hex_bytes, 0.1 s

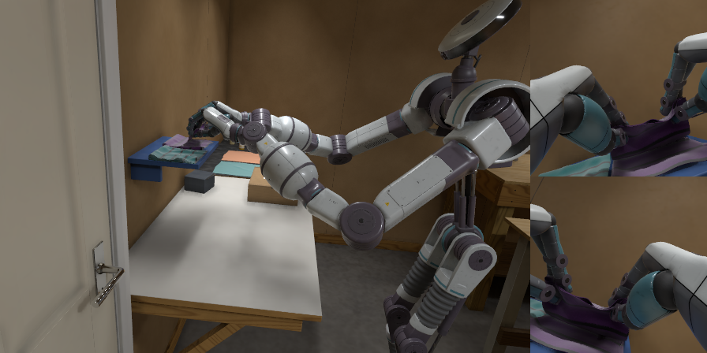R -233 282 1417, -80 51 -32, -56 -83 5, 0, tips 20 47 154, 30 62 155, 6 61 154. L -231 284 1313, -74 52 42, 56 83 -4, 0, tips 21 -46 153, 31 -61 154, 6 -59 154. Base. Camera 1509, 2 32 95, 100 -7 0

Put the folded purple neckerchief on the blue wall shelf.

7FF7DF800800800800FFF8008008008008008008008008007FF82E7FF7EE8027FAFFF800800800800800800800800800800800800
